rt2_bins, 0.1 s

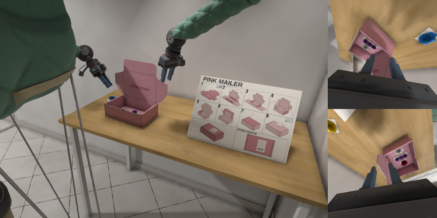R 696 -136 234, 12 25 -96, -93 37 -1, 34. L 671 206 146, 12 -59 -80, 89 42 -18, 41. Base. Camera -229 -554 562, 82 38 -44, 43 -90 3

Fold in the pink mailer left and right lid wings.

0 132 130 129 127 128 141 176 134 134 131 122 122 115 168 128 128 128
